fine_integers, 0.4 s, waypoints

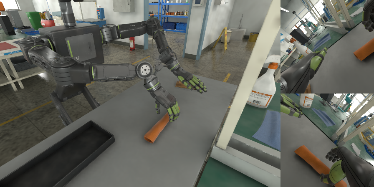R 657 35 853, 0 0 -100, 98 20 0, 54, tips 15 13 124, 21 81 125, 4 81 125, -13 82 122, -28 84 109. L 633 267 849, 20 1 -98, -98 -3 -20, 28, tips 56 -104 74, 26 -140 101, 4 -153 102, -18 -145 98, -40 -122 85. Base. Camera 912 -425 1286, -56 63 -53, 76 66 -1
65688,3454,85285,-19813,-24352,-44,5351,1517,1255,12422,2095,8078,12506,368,8135,12546,-1261,8164,12176,-2793,8360,10930,63349,26665,84930,-21447,20755,-2094,2785,5564,-10405,7396,2635,-14035,10091,446,-15343,10210,-1776,-14458,9776,-4008,-12246,8527,0,0,0

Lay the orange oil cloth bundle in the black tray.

65686,3331,81500,-19757,-24368,-25,4296,1523,1832,12423,2093,7513,12508,369,7567,12547,-1258,7577,12178,-2794,7685,10931,63373,26640,84980,-21445,20755,-2100,2790,5569,-10407,7387,2688,-14245,9759,447,-15284,10229,-1770,-14457,9779,-3948,-12207,8496,1,2,0
